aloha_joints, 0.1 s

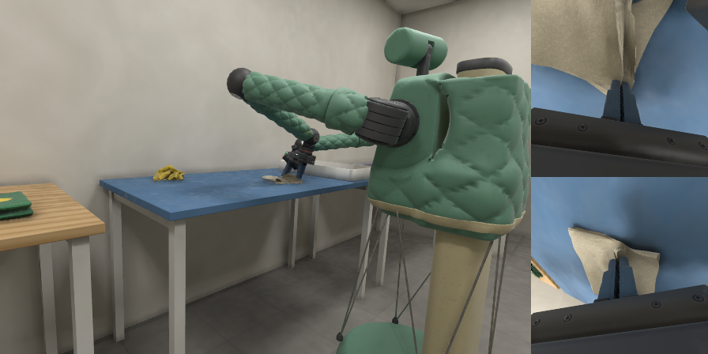R joints 86 47 -96 109 104 -49 -114, 747 -63 826, 4 62 -79, -21 -76 -61, 3. L joints 107 18 -114 117 -93 76 -95, 632 -54 835, 17 14 -98, -18 -97 -17, 2. Torso joints 544. Base. Camera -354 1129 1040, 72 -68 -14, -69 -73 4
[1.874, 0.321, -1.986, 2.034, -1.621, 1.318, -1.658, 0.02, 1.501, 0.816, -1.668, 1.895, 1.813, -0.849, -1.984, 0.03, 0.544, 0.000, 0.000, 0.000]

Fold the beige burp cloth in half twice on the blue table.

[1.886, 0.281, -2.006, 2.031, -1.620, 1.366, -1.645, 0.03, 1.501, 0.822, -1.669, 1.899, 1.813, -0.848, -1.986, 0.05, 0.545, 0.000, 0.000, 0.000]
